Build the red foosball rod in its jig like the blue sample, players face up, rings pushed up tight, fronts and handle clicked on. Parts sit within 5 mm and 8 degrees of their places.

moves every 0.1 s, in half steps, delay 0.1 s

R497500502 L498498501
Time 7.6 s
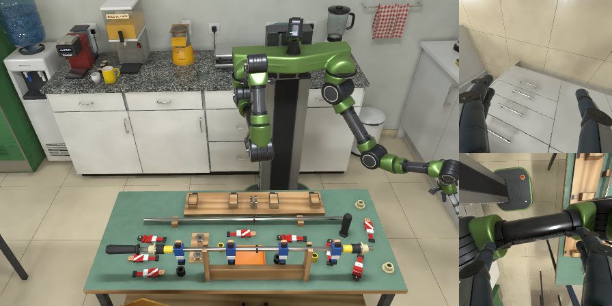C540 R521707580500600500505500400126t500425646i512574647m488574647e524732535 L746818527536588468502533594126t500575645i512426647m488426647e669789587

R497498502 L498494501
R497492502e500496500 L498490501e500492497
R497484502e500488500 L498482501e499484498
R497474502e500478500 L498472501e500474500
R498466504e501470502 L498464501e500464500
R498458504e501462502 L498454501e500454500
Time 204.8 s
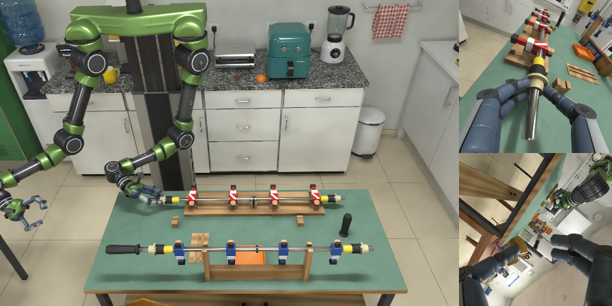C540 R304774488598519490521428566043t500469630i512529631m488529631e311740568 L418781514588547493505475403018t500519645i512484645m488483647e435751587

L552498502
L534498501
hold
hold
hold
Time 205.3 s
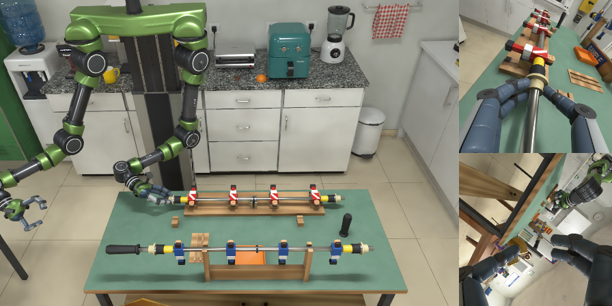C540 R303774488598519490521428566043t500469630i512529631m488529631e311740568 L425781513588547493505475403018t500519645i512484645m488483646e442753590

hold
Lt500493498i500503499m500507497
Lt500498499i500501500m500503499
Lt500501500i500499500m500499500
Lt500502500i500498500m500498500
L507500502t500503500i500496501m500497500
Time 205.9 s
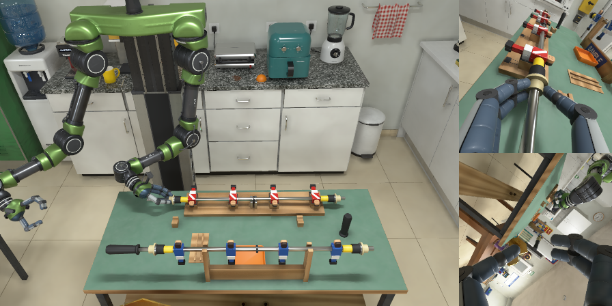C540 R303774488598519490521428566043t500469630i512529631m488529631e312740568 L426781513588546493505475403020t500520645i512484644m488482647e442753590

Lt500504500i500494501m500496500
Lt500512500i500484502m500486499
Li500481503m500488500
Li500488502m500492500
Li500497500
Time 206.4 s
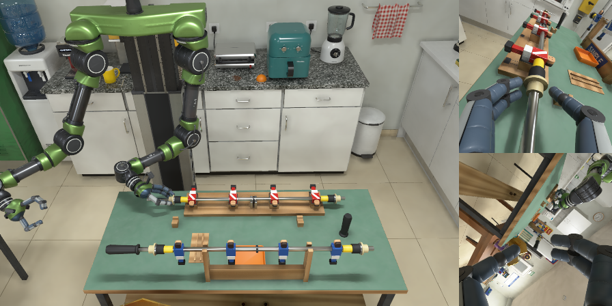C540 R304774487598519490521428566043t500469630i512529631m488529631e312740568 L427781513588546493505475403045t500531645i512468647m488470646e442753591

L500496503i500501500
L495482507
L493466513
L509452531
L535448551
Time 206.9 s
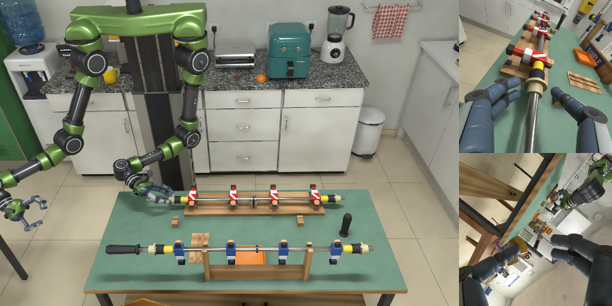C540 R303774487598519490521428566043t500469630i512529631m488529631e311740568 L426778515588547493505475403048t500533645i512468647m488469647e442753591

L569452568
L595462578
L612470580
L617476581
L620480581
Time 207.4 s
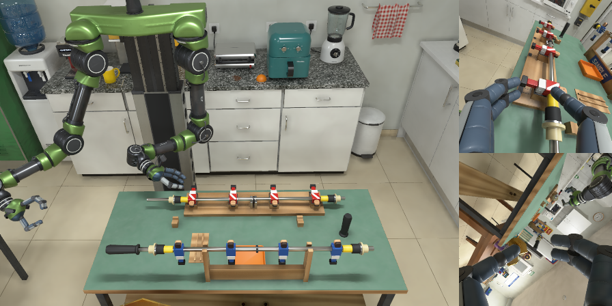C540 R304774488598519490521428566043t500469630i512529631m488529631e311740568 L441770529588547492505475403048t500533645i512468647m488469647e456755603

L620482581
L620484581
L622486580
L622486580
L622486580
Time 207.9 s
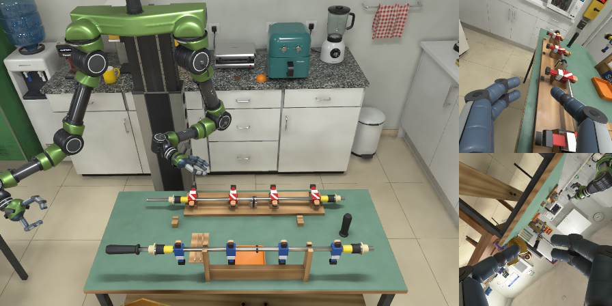C540 R303774488598519490521428566043t500469630i512529631m488529631e311740568 L466766545588547492505475403048t500533645i512468647m488469647e478750622

L620486581
L616484579
L601486570
L581486558
L552490538
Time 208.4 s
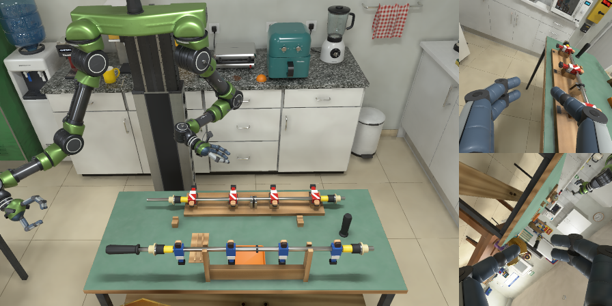C540 R304774488598519490521428566043t500469630i512529631m488529631e311740568 L489764561588547493505475403048t500533645i512468647m488469647e494736646

hold
hold
hold
hold
hold
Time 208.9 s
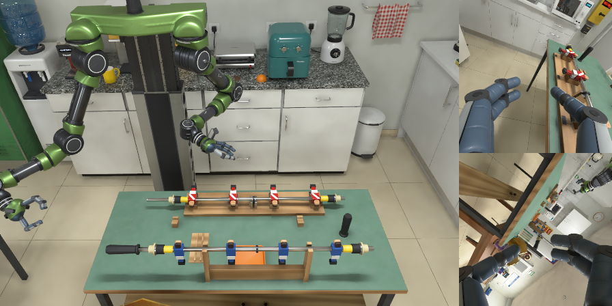C540 R304774487598519490521428566043t500469630i512529631m488529631e311740567 L494763564588547493505475403048t500533645i512468647m488469647e494730655

Rt500498502i500502502m500502502
Rt500488510i500511510m500511510
Rt500472516i500527516m500527516
Rt500463513i500533513m500533513
Rt500470506i500528506m500528506
hold
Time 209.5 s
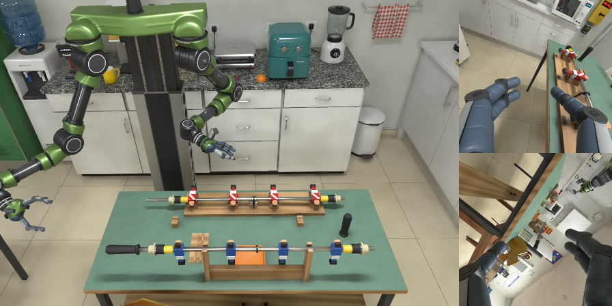C540 R304774487598519490521428566106t500437646i512560647m488560647e311740568 L494763564588546493505475403048t500533645i512468647m488469647e494730655

Rt500493499i500510499m500510499
hold
Ri500503500
Rm500501500 B500501500
B501507500
B502517500
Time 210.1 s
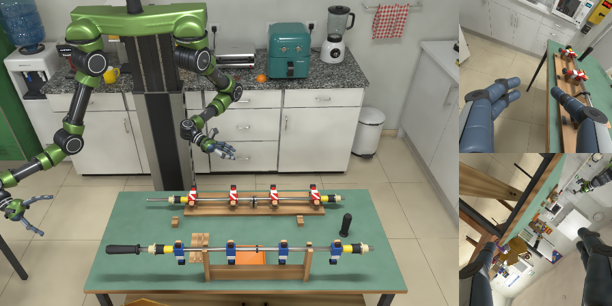C540 R304774488598519490521428566126t500425645i512574646m488574646e311740568 L494763564588546493505475403048t500533645i512468647m488469647e494730655

B503526500
B504534500
B505542500
B506549500
B507554500
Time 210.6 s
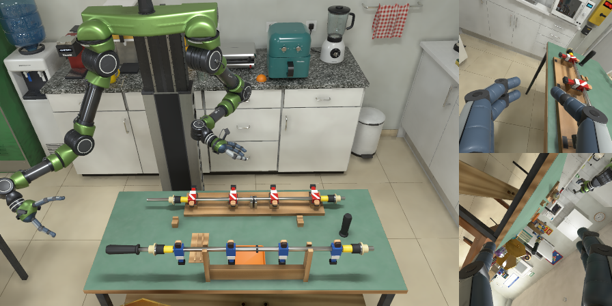C540 R319774485598519490521428566126t500425645i512574647m488574646e327740566 L509763562588546493505475403048t500533645i512468647m488469647e509730653

B507559500
B507563500
B508566500
B508568500
B508569500
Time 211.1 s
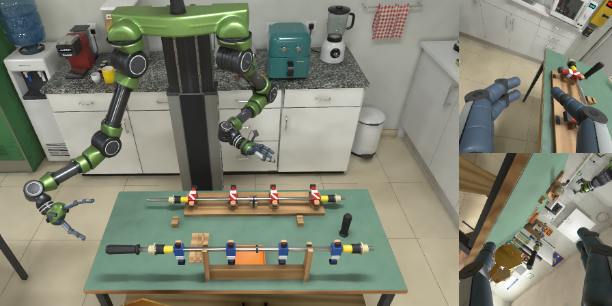C540 R352774481598519490521428566126t500425645i512574647m488574646e360740561 L542763557588546493505475403048t500533645i512468647m488469647e542730648

B508568500
B508566500
L500500503 B508563500
B508560500
B507554500
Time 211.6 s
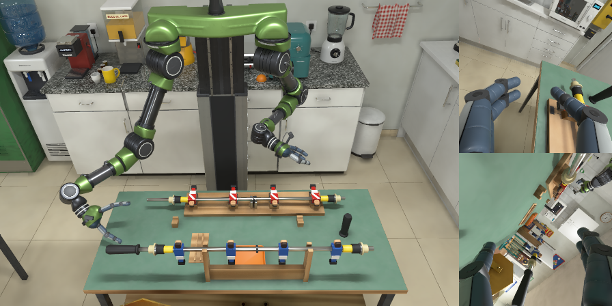C540 R389774476598520490521428566126t500425645i512574647m488574646e396740556 L580763552588547493505475403048t500533645i512468647m488469647e579730643

B505548500
B505541500
B504534500
B503525500
B502517500
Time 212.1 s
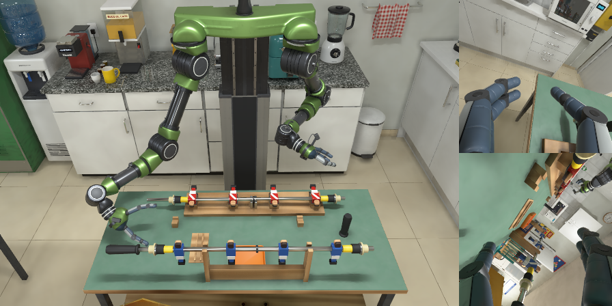C540 R415773472598520490521428566126t500425645i512574647m488574646e422740552 L605763549588547493505475403048t500533645i512468647m488469647e604730639

B501508500
hold
hold
R527500505513508497500t500506500i500494500m500493500
R563500506529514498500t500512500i500488500m500487500
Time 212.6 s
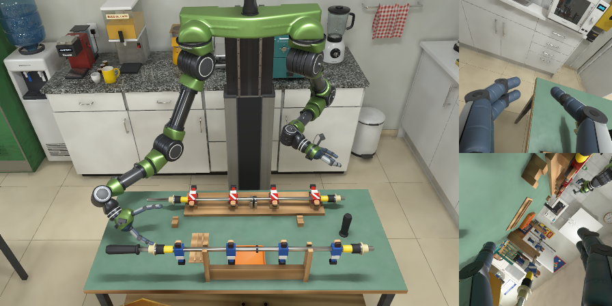C540 R418774472598519490521428566126t500425645i512574647m488574646e426740552 L609763548588546493505475403048t500533645i512468647m488469647e609730639

R604498510546524497500t500512500i500489500m500488500
R628496511556530494500t500511500i500489500m500489500
R640494512562536492500t500511500i500489500m500488500
R642494513565538489500t500511500i500489500m500488500
R642492513564538491500t500511500i500489500m500488500
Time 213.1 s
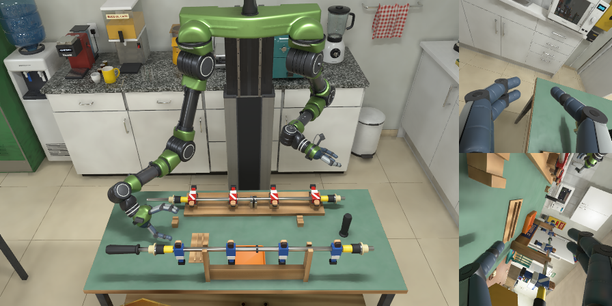C540 R438774473596521480527411537098t500442646i512557647m488556647e440748560 L609763548588547493505475403048t500533645i512468647m488469647e609730639

R642492513563538489500t500511500i500489500m500488500
R642492513558536490500t500511500i500489500m500488500
R644492511557534488500t500511500i500489500m500488500
R643492510553532489500t500511500i500489500m500495500
R643492510551530488500t500505500i500495500m500495500
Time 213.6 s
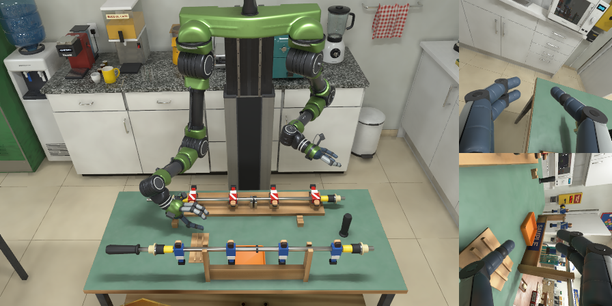C540 R468772475590527466524404488063t500459646i512540647m488538647e454753571 L609763548588546493505475403048t500533645i512468647m488469647e609730639

R643494510547530486500t500505500i500495500m500496500
R643494510546530487500t500503499i500498499
R643494510544528485500t500507498i500495499m500495499
R641494508543526487500t500502500i500498500m500498500
R641498508542526485500t500499500m500499500
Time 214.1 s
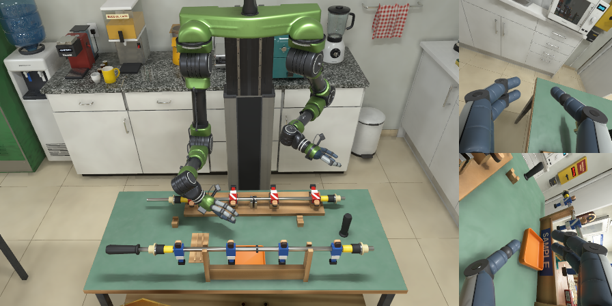C540 R497771476584533457509413452047t500468645i512533646m488532647e460754576 L609763548588546493505475403048t500533645i512468647m488469647e609730639

R643498507542526485500m500501500
R643500507540524483500
R644500509540524483500
R643502507540524483500
R643502507540524483500
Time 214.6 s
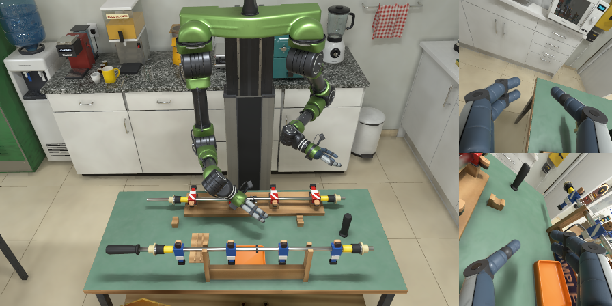C540 R527771478579539452490431428048t500467645i512532647m488532646e464754574 L609763548588547493505475403048t500533645i512468647m488469647e609730639

R643506507539522482500
R645506506541522481500
R645510506542524479500
R643510504545524480500
R642512505547524479500
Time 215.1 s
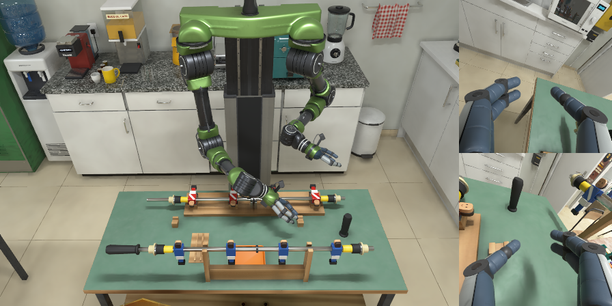C540 R557773479576544452470457415048t500467645i512532647m488532646e471752568 L609763548588547493505475403048t500533645i512468647m488469647e609730639

R641514504548524477500
R639520502547524479500
R635522500544522481500
R616522495530516486500
R591520492
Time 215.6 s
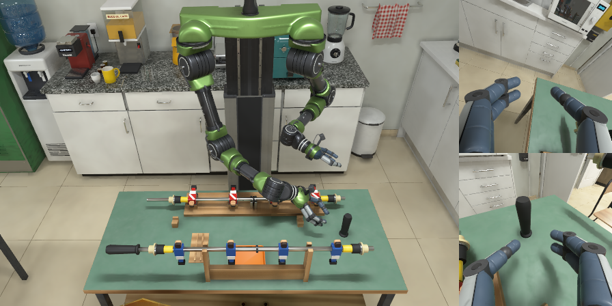C540 R587777480574549455452492413048t500467645i512532647m488532646e484747559 L609763548588547493505475403048t500533645i512468647m488469647e609730639

R553514494506504495500
R525506496
hold
hold
hold
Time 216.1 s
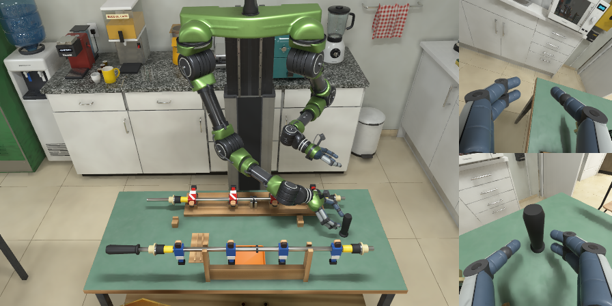C540 R599780479574550455449500414048t500467645i512532647m488532646e491743554 L609763548588547493505475403048t500533645i512468647m488469647e609730638

hold
hold
hold
R497498500
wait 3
R511506494
R522514485
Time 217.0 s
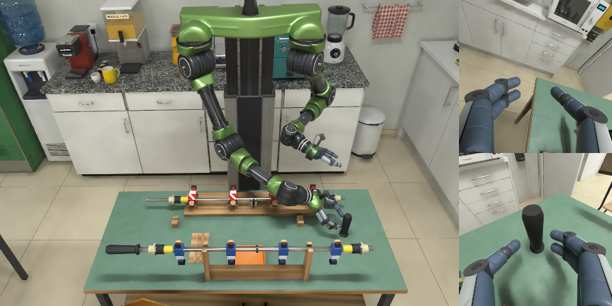C540 R599780479574550455448500414048t500467645i512532647m488532646e491742553 L609763548588547493505475403048t500533645i512468647m488469647e609730638

R529518482
R526518482
R519512488
hold
hold
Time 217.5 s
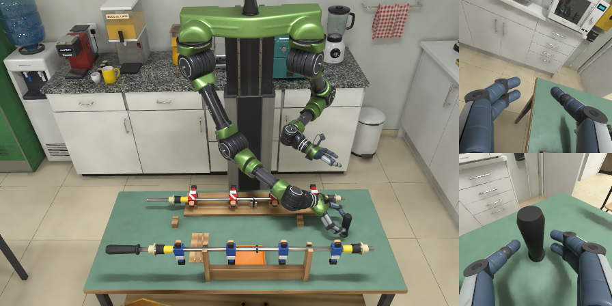C540 R604783475574550455449500414048t500467645i512532647m488532646e497738549 L609763548588547493505475403048t500533645i512468647m488469647e609730638

hold
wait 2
Rt500504500i500495500m500495500
hold
Rt500504500i500495500
Rt500504500i500495500m500495500
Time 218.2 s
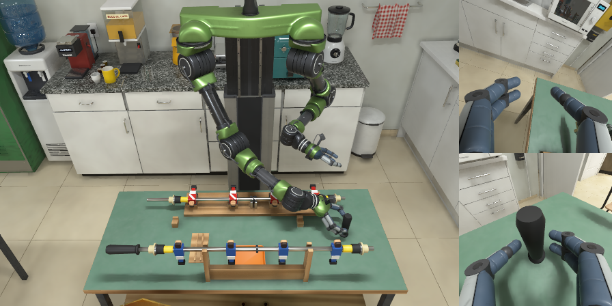C540 R604784475574550455448500414042t500470645i512529647m488529646e497737548 L609763548588547493505475403048t500533645i512468647m488469647e609730638

Rt500504500i500495500
Rt500504500i500495500m500496500
Rt500504500i500495500m500496500
Rt500504500i500495500m500496500
Rt500504500i500495500m500496500
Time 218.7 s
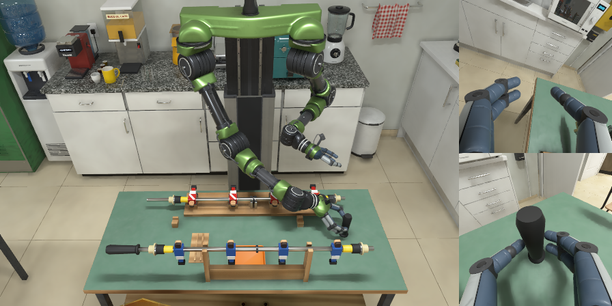C540 R604784475574550455448500414030t500475645i512522647m488523646e497737548 L609763548588547493505475403048t500533645i512468647m488469647e609730638

Rt500499500i500494500m500496500
Ri500500499m500496500
Ri500500499m500495500
Rm500495500
Rt500506499i500494499m500496499
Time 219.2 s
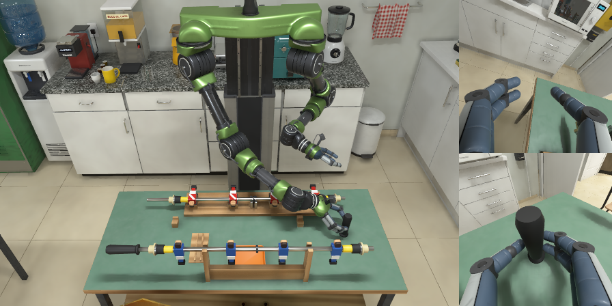C540 R604784475574550455448500414027t500475645i512519647m488518647e497737548 L609763548588547493505475403048t500533645i512468647m488469647e609730638

R495492504t500520493i500484495m500487495
R491480505t500531486i500476490m500479490
R466470509505506493500t500533483i500475488m500475488
R431466516516516485500t500529486i500475489m500476488
R396466523527526476500t500523491i500479492m500480491
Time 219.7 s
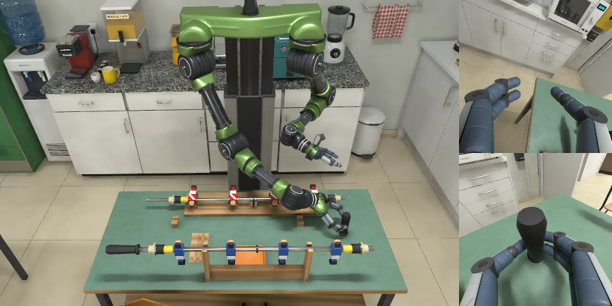C540 R603781476574550455448501415021t500479644i512517646m488517647e495739550 L609763548588547493505475403048t500533645i512468647m488469647e609730638

R375466525533532471500t500524490i500478491m500478490
R364466528534532468500t500527488i500475489m500476489
R361466528531532471500t500530485i500473487m500473487
R359468527529530472500
R359468527529528475500
